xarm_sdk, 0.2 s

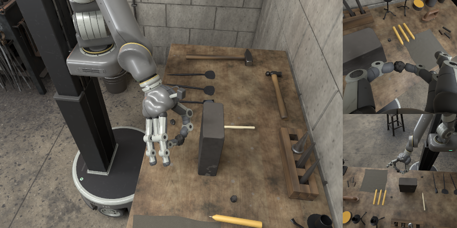R 444 -413 222, 49 -42 -76, -52 -85 12, 24, tips 0 -26 157, 30 97 175, 0 22 160, -30 97 175. Camera 487 -876 846, -10 67 -74, 99 13 -1
arm.set_servo_cartesian([444.2, -412.8, 222.2, 170.7, -39.3, -25.7])
arm.set_gripper_position(135)
arm.move_thumb(0.0, -26.0, 157.2)
arm.move_index(30.3, 97.3, 175.2)
arm.move_middle(0.0, 21.6, 160.4)
arm.move_ring(-30.3, 97.3, 175.1)

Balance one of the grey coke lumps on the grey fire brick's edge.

arm.set_servo_cartesian([455.9, -401.0, 237.1, 171.6, -39.4, -24.8])
arm.set_gripper_position(52)
arm.move_thumb(0.0, -23.0, 156.2)
arm.move_index(30.3, 94.5, 176.7)
arm.move_middle(0.0, 13.6, 156.4)
arm.move_ring(-30.3, 94.5, 176.7)
